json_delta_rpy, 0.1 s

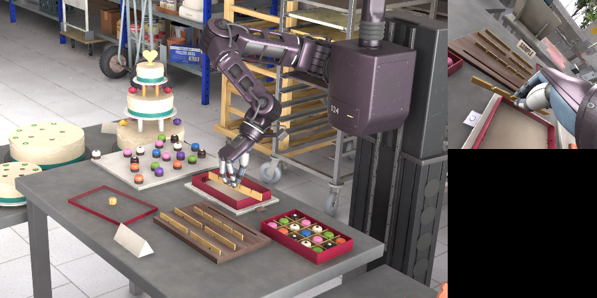R 455 1 72, 1 2 -100, 100 3 2, 0, tips 11 31 105, 20 42 105, 6 45 105, -8 34 54, -18 33 49. Base. Camera 1372 1408 828, -49 -79 -37, -85 52 3

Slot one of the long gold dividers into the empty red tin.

{"arm": {"position": {"x": -10.9, "y": -14.8, "z": 0.2}, "rotation": {"roll": 0.3, "pitch": -0.2, "yaw": -1.5}, "grip": 0.01}}
